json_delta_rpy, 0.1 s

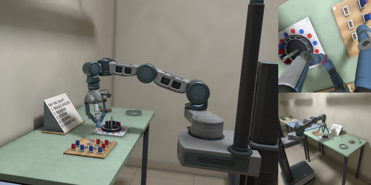R 594 -61 87, -13 -6 -99, 91 39 -14, 1, tips 0 -9 158, 103 0 153, 0 11 158, -103 0 153. Base. Camera 106 1176 456, 22 -96 -16, -97 -23 5

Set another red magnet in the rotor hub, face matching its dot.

{"arm": {"position": {"x": 1.2, "y": -10.2, "z": 0.0}, "rotation": {"roll": -0.2, "pitch": 0.4, "yaw": -3.8}, "grip": 0.00}}
